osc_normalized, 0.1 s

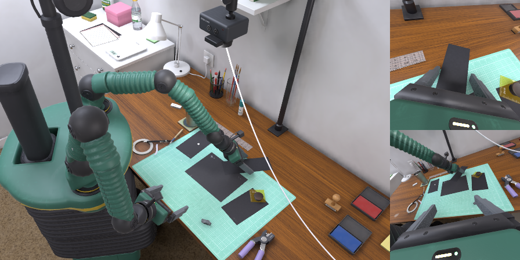R 339 -269 209, 56 61 -56, 67 -73 -14, 110. L 711 17 19, 63 1 -78, 2 -100 0, 87. Base. Camera 301 -982 1223, 11 72 -69, 99 -14 2

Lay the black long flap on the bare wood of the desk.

[0.000, 0.000, 0.000, 0.000, 0.000, 0.000, -1.00, 0.001, 0.003, 0.000, -0.005, 0.009, -0.001, -0.09, 0.000, 0.000, 0.000]
